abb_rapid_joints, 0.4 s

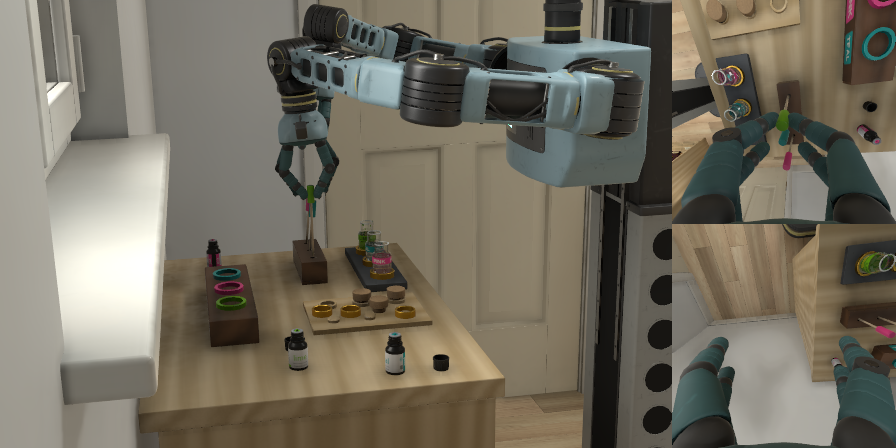R joints 99 58 -81 111 92 -99 -32, 468 -233 201, 17 -1 -99, 9 100 0, 112, tips 19 -66 131, 19 66 131, -19 66 131, -19 -66 131. L joints 97 10 -87 70 98 -100 -127, 503 13 158, -8 3 -100, 99 -13 -8, 6, tips 19 10 131, 19 -12 132, -19 -24 131, -19 24 131. Torso joints 624. Base. Camera 684 1572 522, -14 -95 -26, -99 15 -3
T_ROB_R: MoveAbsJ [98.7,58.1,-80.5,111.4,91.9,-98.8,-31.8], vmax, fine, tool0;
T_ROB_R: g_MoveTo 111.7;
T_ROB_R: Set_thumb [18.6,-65.9,131.1];
T_ROB_R: Set_index [18.6,65.7,131.2];
T_ROB_R: Set_middle [-18.6,65.7,131.2];
T_ROB_R: Set_ring [-18.6,-65.7,131.2];
T_ROB_L: MoveAbsJ [96.6,10.0,-87.0,69.8,97.8,-99.7,-127.0], vmax, fine, tool0;
T_ROB_L: g_MoveTo 6.1;
T_ROB_L: Set_thumb [18.5,10.3,130.9];
T_ROB_L: Set_index [18.6,-12.0,132.4];
T_ROB_L: Set_middle [-18.6,-23.9,131.3];
T_ROB_L: Set_ring [-18.6,24.0,131.3];
Set_torso [623.6];
Set_base [0.0,0.0,0.0];

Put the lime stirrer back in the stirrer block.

T_ROB_L: MoveAbsJ [95.5,10.2,-87.5,70.3,96.9,-98.7,-126.8], vmax, fine, tool0;
T_ROB_L: g_MoveTo 0.0;
T_ROB_L: Set_thumb [18.5,-0.1,126.4];
T_ROB_L: Set_index [18.6,4.8,124.9];
T_ROB_L: Set_middle [-18.6,-24.2,131.4];
T_ROB_L: Set_ring [-18.6,24.3,131.4];
Set_base [0.0,-0.1,0.0];
